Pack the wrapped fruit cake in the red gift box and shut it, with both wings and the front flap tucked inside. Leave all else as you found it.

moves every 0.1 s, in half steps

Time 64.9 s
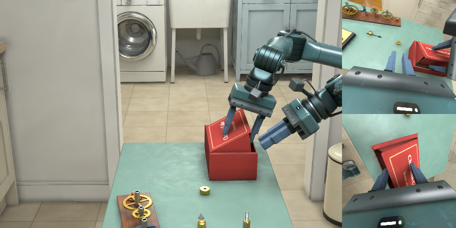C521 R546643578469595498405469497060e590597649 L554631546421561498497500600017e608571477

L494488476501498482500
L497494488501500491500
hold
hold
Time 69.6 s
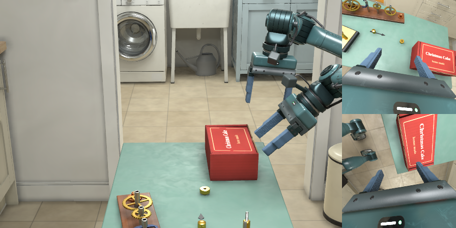C521 R566625594490599500401490496090e598587663 L553629543426567498497500600090e611570473

done
